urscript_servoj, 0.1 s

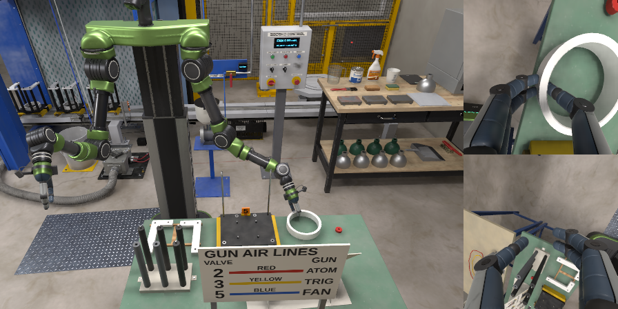R joints 14 25 111 24 -82 149, 674 -304 439, 34 -5 -94, -87 -39 -29, 38, tips 0 -28 145, 12 27 146, -12 27 146. L joints 67 14 58 57 -41 84, 361 717 33, 15 31 -94, 96 17 21, 5, tips 0 12 145, 12 -10 146, -12 -11 147. Torso joints 748. Base. Camera 1551 358 1221, -83 1 -56, 3 100 -2
servoj([0.2433, 0.4418, 1.9401, 0.4257, -1.4364, 2.5957]) # right
rq_move(178) # right
set_thumb([0.000, -0.028, 0.145]) # right
set_index([0.012, 0.027, 0.146]) # right
set_middle([-0.012, 0.027, 0.146]) # right
servoj([1.1768, 0.2470, 1.0079, 0.9968, -0.7145, 1.4600]) # left
rq_move(245) # left
set_thumb([0.000, 0.012, 0.145]) # left
set_index([0.012, -0.010, 0.146]) # left
set_middle([-0.012, -0.011, 0.147]) # left
set_torso([0.748])
set_base([0.000, 0.000, 0.0000])

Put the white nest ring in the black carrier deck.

servoj([0.2442, 0.4413, 1.9403, 0.4266, -1.4363, 2.5953]) # right
set_thumb([0.000, -0.028, 0.146]) # right
servoj([1.1833, 0.1949, 1.2423, 0.8936, -0.8831, 1.5969]) # left
rq_move(255) # left
set_thumb([0.000, -0.016, 0.128]) # left
set_index([0.012, 0.013, 0.135]) # left
set_middle([-0.012, 0.013, 0.135]) # left
set_base([0.000, 0.000, -0.0004])
